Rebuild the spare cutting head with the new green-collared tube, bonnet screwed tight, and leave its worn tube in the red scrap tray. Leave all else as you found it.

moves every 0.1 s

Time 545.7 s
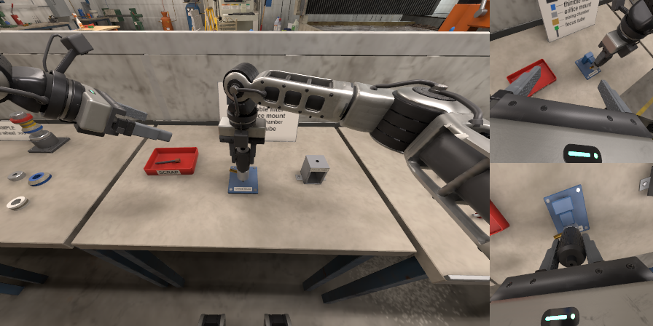C545 R495584335500600500598500481042e561533305 L447550330551567553572500431110e373546255 E500545

R500500499500562500500
R500500499500561500500
R500500499500561500500
R500500499500562500500
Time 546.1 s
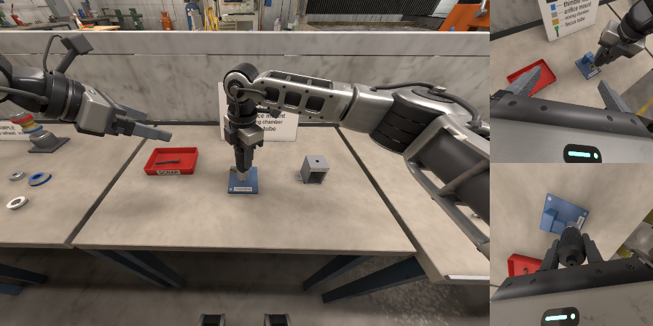C545 R495584335500600500546500411042e561533305 L447550330551567553572500431110e372546255 E500545

R500500499500558500500
R500500499500537500500
hold
hold
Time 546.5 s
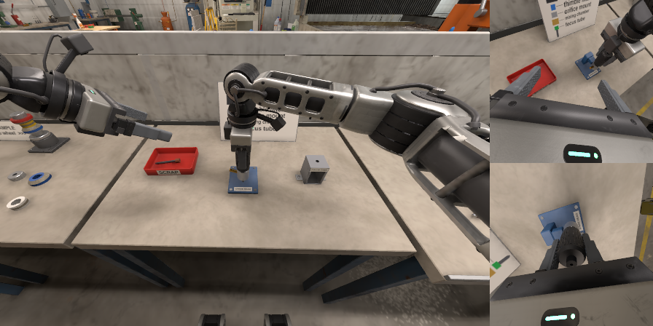C545 R495584335500600500493500400042e561534305 L447550330551567553572500431110e372546255 E500545

R500499500500500500500
R500499500500496500511
R500499500500475500500
R500500500500452500500
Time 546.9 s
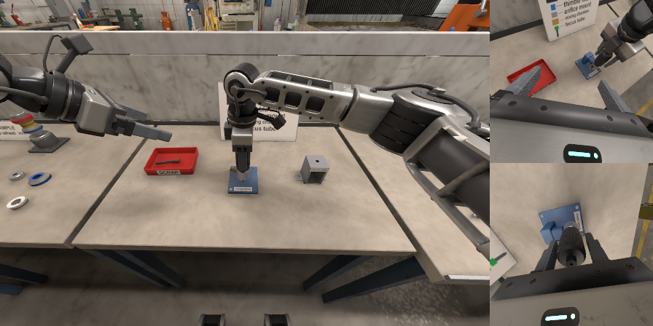C545 R495584335500600500507500400053e561534305 L447550330551567554572500431110e372546255 E500545

R500501500500441500500
R500500500500439500500
R500499500500438500500
R500500500501438500500
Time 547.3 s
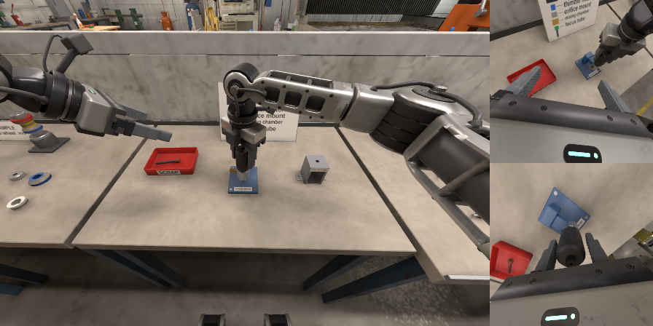C545 R495584335500600499581500442053e561533305 L447550330551567554572500431110e372546255 E500545

R500500500501438500500
R500500500500439500500
R500500500500439500500
R500500500500438500500
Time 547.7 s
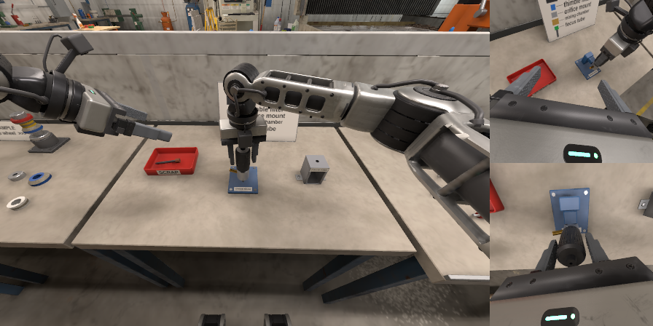C545 R495584335500600500596500527053e561532305 L447550330551567554572500431110e372546255 E500545

R500500500500438500500
R500500500500439500500
R500500500500439500500
R500500500500438500500
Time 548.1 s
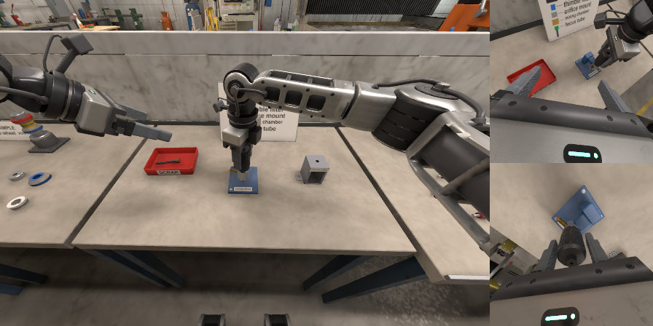C545 R495584335500600500538500592053e561532305 L447550330551567554572500431110e372546255 E500545

R500500500500438500500
R500500500500438500500
R500500500500439500500
R500500500500439500500
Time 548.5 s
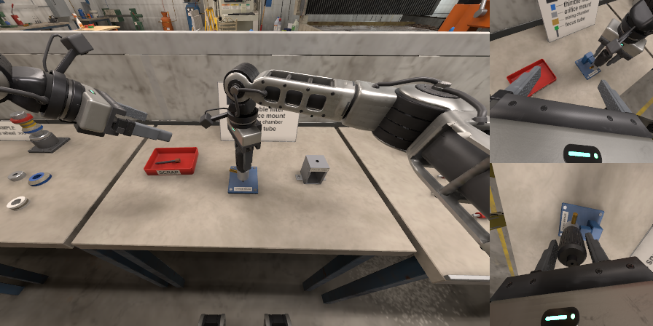C545 R495584335500600500451500587053e561532305 L447550330551567554572500431110e372546255 E500545

R500500500500438500500
R500500500500438500500
R500500500500439500500
R500500500500439500500
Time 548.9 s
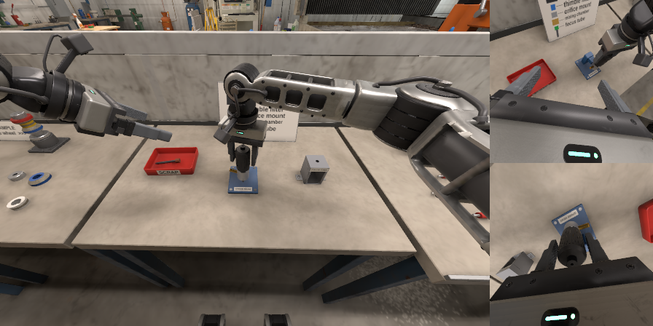C545 R495584335500600500401500516053e561531305 L447550330551567554572500431110e372546255 E500545

R500500500500438500500
R500500500500442500500
R500500501500463500500
R500500501500490500460
